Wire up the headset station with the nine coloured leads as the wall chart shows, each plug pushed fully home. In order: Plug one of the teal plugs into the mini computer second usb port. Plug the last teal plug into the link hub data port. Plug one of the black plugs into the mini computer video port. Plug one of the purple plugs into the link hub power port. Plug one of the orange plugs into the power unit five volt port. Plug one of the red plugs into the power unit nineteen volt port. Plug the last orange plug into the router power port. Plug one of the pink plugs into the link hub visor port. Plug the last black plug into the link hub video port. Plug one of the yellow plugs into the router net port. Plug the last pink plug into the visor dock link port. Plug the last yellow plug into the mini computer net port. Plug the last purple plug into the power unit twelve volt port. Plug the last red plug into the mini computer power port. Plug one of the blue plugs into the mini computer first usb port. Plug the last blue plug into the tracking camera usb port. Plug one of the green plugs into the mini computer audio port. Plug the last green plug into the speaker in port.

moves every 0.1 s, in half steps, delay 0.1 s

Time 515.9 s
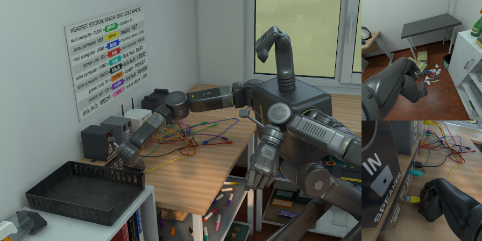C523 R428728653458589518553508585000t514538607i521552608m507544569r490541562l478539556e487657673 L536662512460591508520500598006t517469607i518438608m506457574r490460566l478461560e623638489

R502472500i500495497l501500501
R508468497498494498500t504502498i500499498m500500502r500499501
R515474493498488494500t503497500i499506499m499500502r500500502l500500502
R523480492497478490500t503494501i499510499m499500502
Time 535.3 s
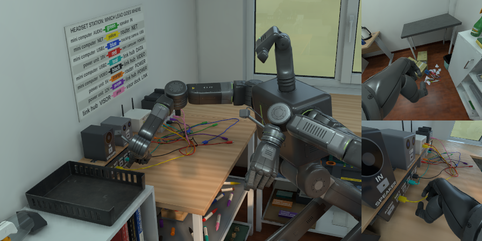C523 R440710648455587521537496593006t518531606i518562608m506543574r490540566l479539560e487640676 L536662512460591508520500598006t517469607i518438608m506457574r490460566l478461560e623638489

R611466486490474477500e513436537
R613468488492472475500e513448535
R611470490492474475500e514452525
R605474490496478480500e513454513
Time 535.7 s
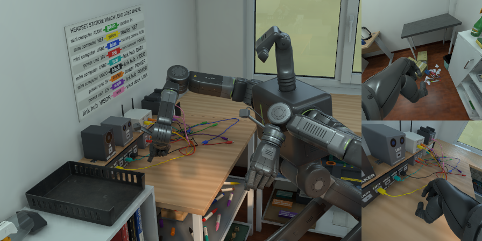C523 R462704645466594509519498598006t518531606i518562608m506543574r490540566l479539560e489628683 L536662512460591508520500598006t517469607i518438608m506457574r490460566l478461560e623638489

R599476491497484484500e510460503
R583482494499490490500
R565486495
R538492499
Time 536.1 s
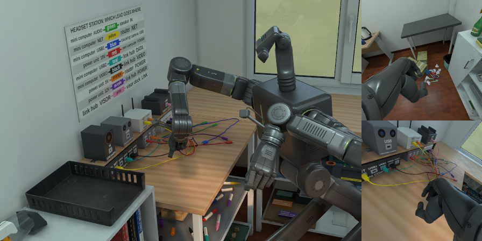C523 R481700643474596504508498600006t518531606i518562608m506543574r490540566l479539560e491623684 L536662512460591508520500598006t517469607i518438608m506457574r490460566l478461560e622638489

hold
hold
hold
B500500498
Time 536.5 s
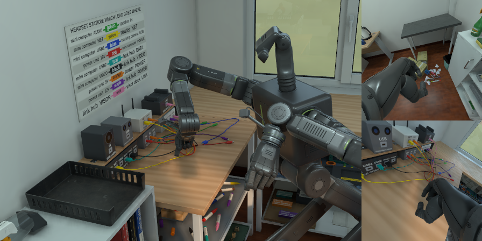C523 R484700643474596504509498600006t518531606i518562608m506543574r490540566l479539560e491623683 L536662512460591508520500598006t517469607i518438608m506457574r490460566l478461560e622638489

B500499491
B499498480
B499496469
B499495459
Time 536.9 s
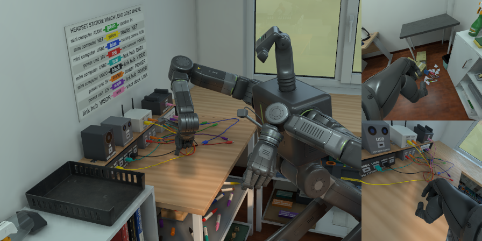C523 R484700646474597505511498599006t518531606i518562608m506543574r490540566l479539560e493623687 L533662514460591509522500598006t517469607i518438608m506457574r490460566l478461560e619638489

B499494450
B498494441
R502498500 B497493434
B497492427
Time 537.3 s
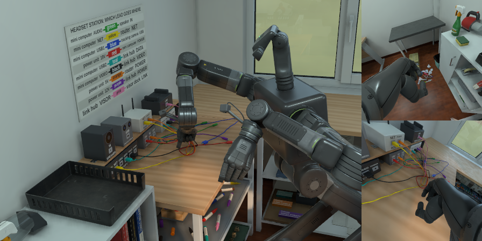C523 R489700667476597509527498596006t518531606i518562608m506543574r490540566l479539560e506623709 L515662529462591516538500593006t517469607i518438608m506457574r490460566l478461560e593638491

B497491423
B497491420
B497490417
B497490416
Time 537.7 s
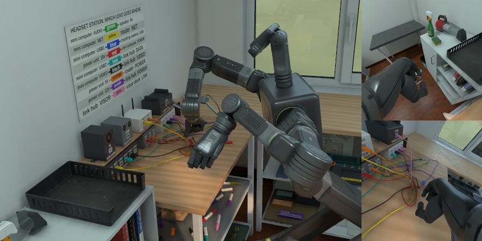C523 R499700691478597513545498589006t518531606i518562608m506543574r490540566l479539560e521623726 L499662551466591523555500584006t517469607i518438608m506457574r490460566l478461560e570638497

B497491416
B497491418
B498491423
B498492428
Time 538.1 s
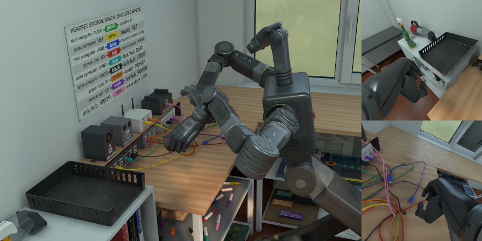C523 R520700721482597519567498574006t518531606i518562608m506543574r490540566l479539560e554623750 L482662585473591531575500566006t517469607i518438608m506457574r490460566l478461560e534638516

B498493434
B498493441
B498494449
B498495459
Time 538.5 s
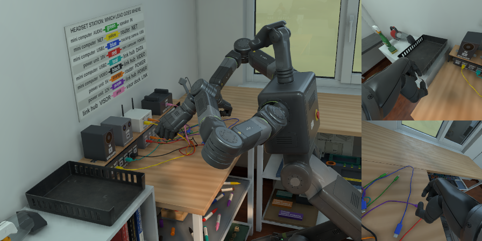C523 R537700735485597522579498562006t518531606i518562608m506543574r490540566l479539560e572623758 L477662608479591535585500553006t517469607i518438608m506457574r490460566l478461560e519638529

B499497469
B500498479
B500499490
hold
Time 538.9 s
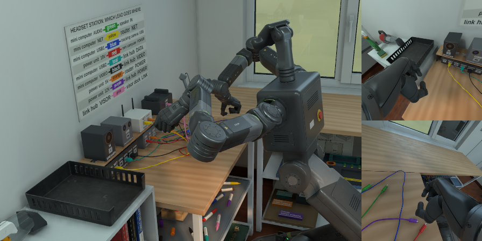C523 R548700743488597523585498553006t518531606i518562608m506543574r490540566l479539560e585623762 L476662622482591537590500544006t517469607i518438608m506457574r490460566l478461560e509638540

hold
hold
hold
R503510484496496500500
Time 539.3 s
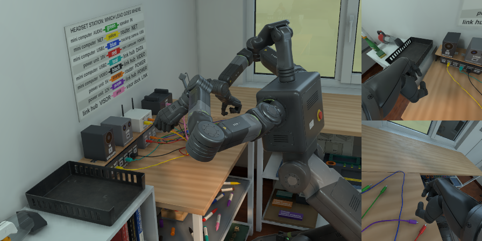C523 R548700743488597523585498553006t518531606i518562608m506543574r490540566l479539560e585623762 L476662622482591537590500544006t517469607i518438608m506457574r490460566l478461560e510638539

R504522468494492498500
R507534454488484493500
R506538448483478489500
R508546444479474486500
